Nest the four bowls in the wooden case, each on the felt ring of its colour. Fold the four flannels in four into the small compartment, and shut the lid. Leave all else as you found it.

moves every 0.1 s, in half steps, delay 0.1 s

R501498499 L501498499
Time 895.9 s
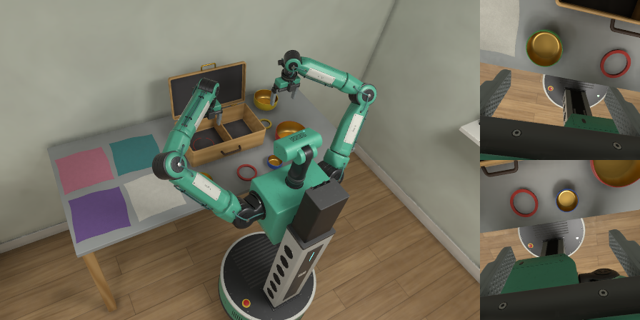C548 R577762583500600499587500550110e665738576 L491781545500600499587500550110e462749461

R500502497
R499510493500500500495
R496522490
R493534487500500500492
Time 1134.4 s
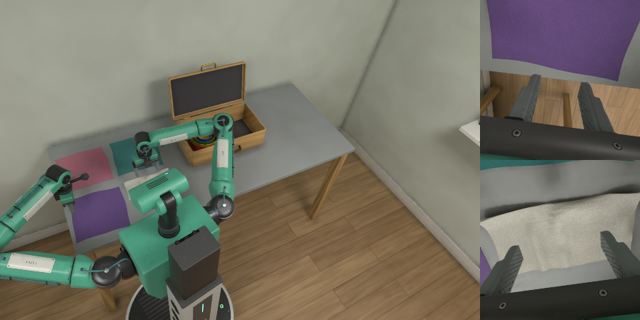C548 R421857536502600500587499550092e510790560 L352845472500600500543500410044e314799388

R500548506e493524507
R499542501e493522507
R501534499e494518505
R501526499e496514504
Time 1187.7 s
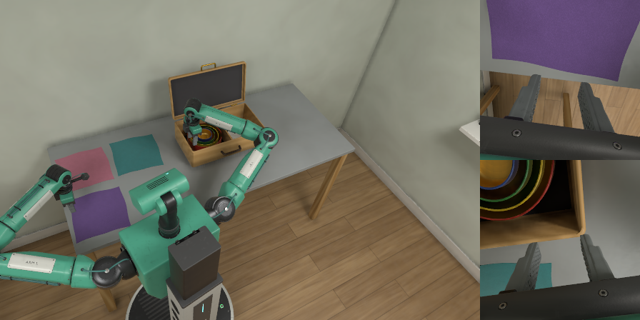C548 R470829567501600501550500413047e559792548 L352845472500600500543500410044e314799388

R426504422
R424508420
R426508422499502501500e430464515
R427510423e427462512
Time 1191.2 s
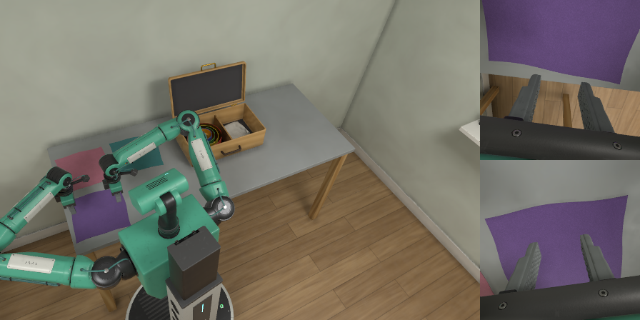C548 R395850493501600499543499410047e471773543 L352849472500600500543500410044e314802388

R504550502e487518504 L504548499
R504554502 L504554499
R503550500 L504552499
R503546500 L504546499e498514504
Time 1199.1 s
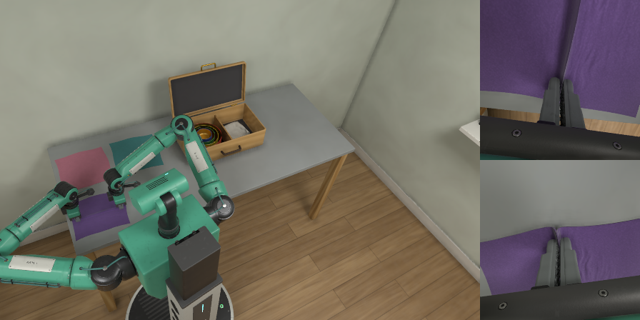C548 R396871494501600500543500410003e466781545 L352871472500600500543500410002e313810388

R504504499 L501506499
hold
L501504499
hold
R501506499
hold
R503504500
hold
hold
hold
hold
hold
R501506499
L501506499
hold
R503504500 L501504499
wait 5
R503502497 L501502499
R503498497 L503498497
R503490497 L503488497
R506478497 L503478497
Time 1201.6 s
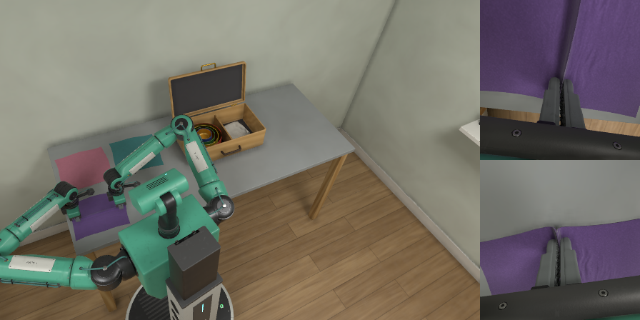C548 R396871494501600500543500410003e466781545 L352870472500600500543500410002e313809388

R506468497 L504468496
R504462496 L506462495
R506460495 L506458495
R506456495 L505456493
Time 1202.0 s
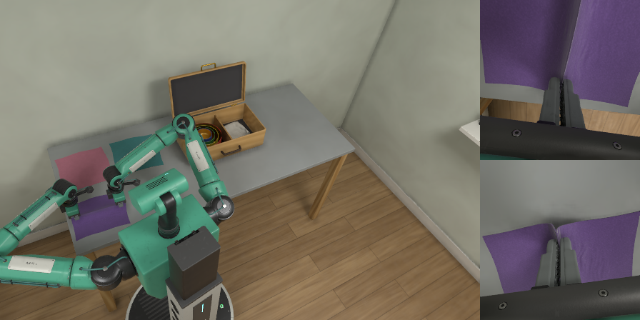C548 R396864493501600500543500410003e468778544 L353863471500600500543500410002e313807387

R505454493 L505454493
R506456492 L506452492
R507456490 L507454490e503478494
R507456490 L506454492
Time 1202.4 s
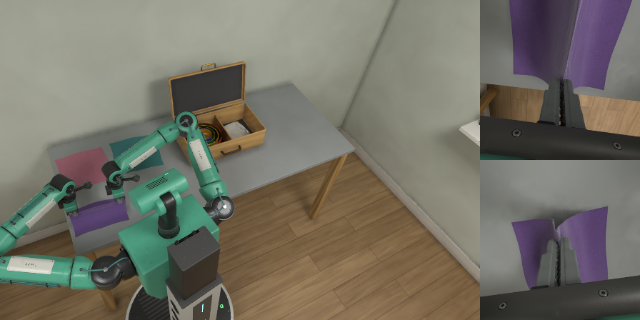C548 R397854491501600500543499410003e470773543 L354854469500600500543500410002e314803386

R507458490 L506458492
R507462493 L506462492
R506470495e507484493 L505468493
R504476496 L506474495
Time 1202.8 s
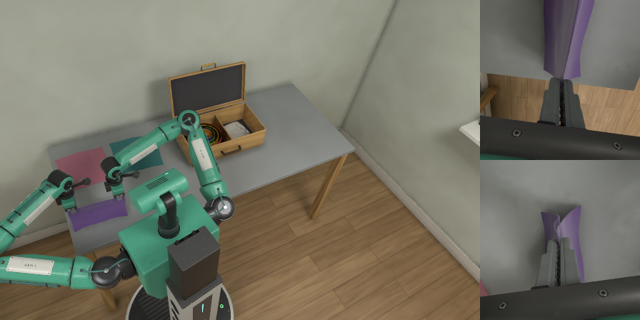C548 R398845490501600500543499410003e472769541 L354845468500600500543500410002e314800385

R504482496 L504482496
R503490497 L503490497
R503496500
L503496500
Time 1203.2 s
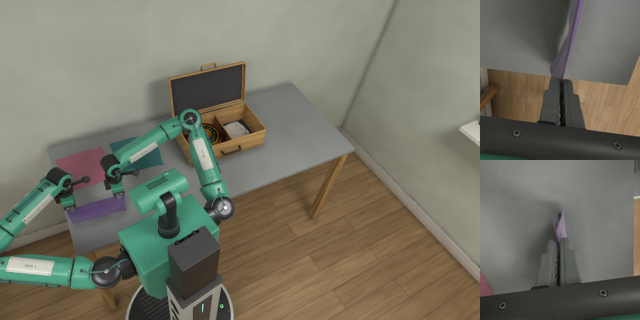C548 R398842489501600500543499410003e473768541 L355842467500600500543500410002e314799384

hold
hold
hold
hold
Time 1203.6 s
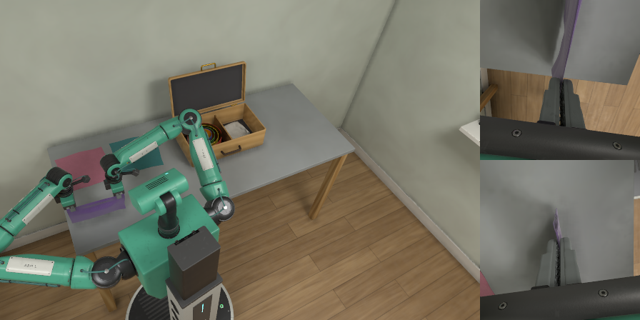C548 R398842489501600500543499410003e473768541 L355842467500600500543500410002e314799385

hold
hold
hold
hold
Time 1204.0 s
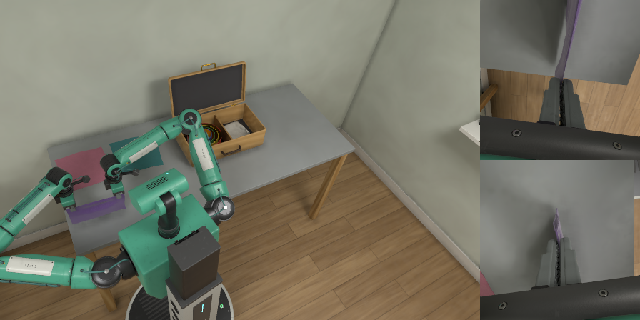C548 R398842489501600500543499410003e473768541 L355842467500600500543500410002e314799385

hold
hold
hold
hold
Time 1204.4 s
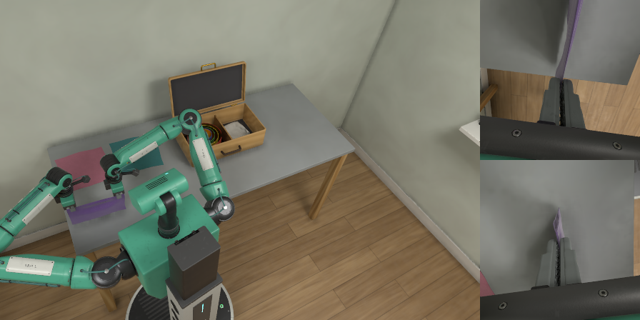C548 R398842489501600500543499410003e473768541 L355842467500600500543500410002e314799385

hold
hold
hold
hold
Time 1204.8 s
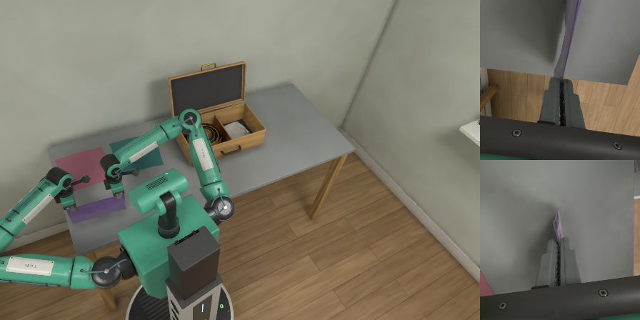C548 R398842489501600500543499410003e473768541 L355842467500600500543500410002e314799385

hold
hold
hold
hold
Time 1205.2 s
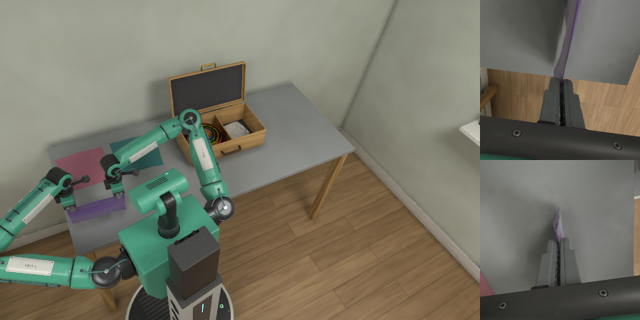C548 R398842489501600500543499410003e473768541 L355842467500600500543500410002e314799385

hold
hold
hold
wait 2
R500500503 L500500503
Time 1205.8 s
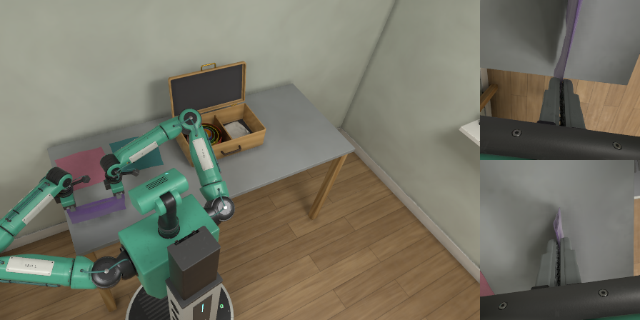C548 R398842489501600500543499410003e473768541 L355842467500600500543500410002e314799385

R498502507 L498502507
R497504514 L497506514
R495506521 L493508520
R490510528 L489510526
